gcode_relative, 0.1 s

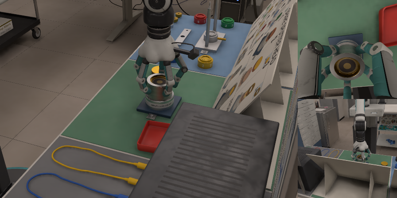R 619 99 70, 0 0 -100, -90 -44 0, 63, tips 0 -42 146, 40 -12 146, 23 31 145, -22 30 145, -37 -12 145. Base. Camera 902 -790 664, -27 78 -57, 95 33 -1

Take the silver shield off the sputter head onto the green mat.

G91 G1 X0.2 Y0.4 Z3.0 A0.0 B0.0 C1.0 S47.7
